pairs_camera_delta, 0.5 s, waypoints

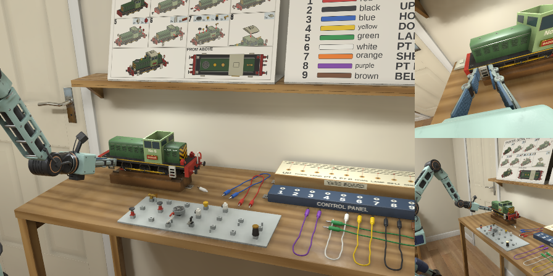R -334 79 1393, 36 3 93, 93 9 -36, 27. Base. Camera 1376, -5 -95 -31

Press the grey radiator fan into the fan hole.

position x=-3 y=+3 z=-12 rotation rx=-0.6 ry=+0.0 rz=+0.3 grip=+4 | base forward=+0 left=+0 turn_left=+0.0
